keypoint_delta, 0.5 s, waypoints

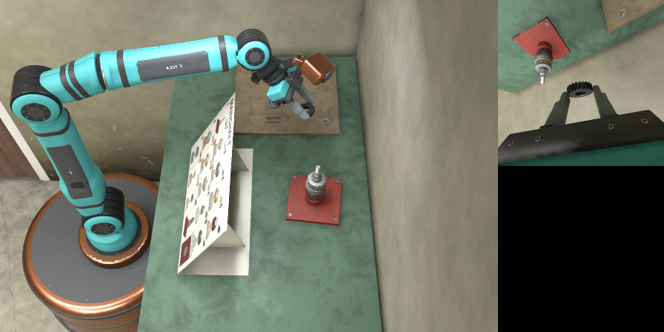R 113 1134 944, 62 76 -21, 33 -1 94, 44. Base. Camera 1399, -3 83 56, 100 4 0

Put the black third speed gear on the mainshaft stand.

R526531381500500501498500480 B500500500
